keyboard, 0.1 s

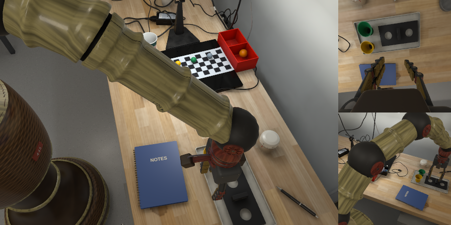R 109 685 231, -1 100 0, 17 0 -98, 63. Base. Camera 836, -1 83 55, 100 1 0

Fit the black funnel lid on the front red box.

> d22 f10 s2 q1 x28
